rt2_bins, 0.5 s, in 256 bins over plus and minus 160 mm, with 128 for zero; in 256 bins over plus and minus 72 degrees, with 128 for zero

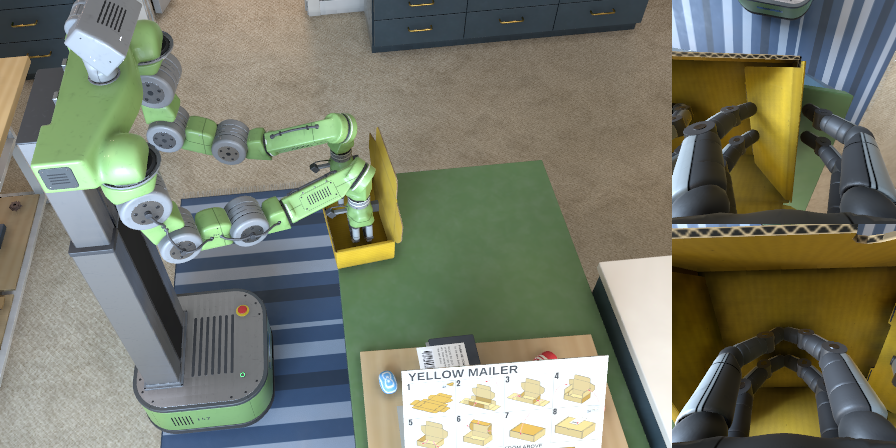R 565 -23 817, 0 0 -100, -12 99 0, 0, tips 19 -5 146, 18 5 146, -18 5 146, -18 -5 146. L 532 125 846, 0 0 -100, -12 99 0, 50, tips 18 28 147, 18 -38 146, -18 -38 147, -18 29 146. Base. Camera 472 -1213 2350, 1 63 -78, 100 -8 -5

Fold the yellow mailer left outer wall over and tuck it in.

0 128 128 128 128 128 128 255 128 128 128 128 128 128 128 128 128 128 128 128 128 133 127 129 128 128 172 128 122 128 128 128 128 128 128 128 128 123 128 128 128 128
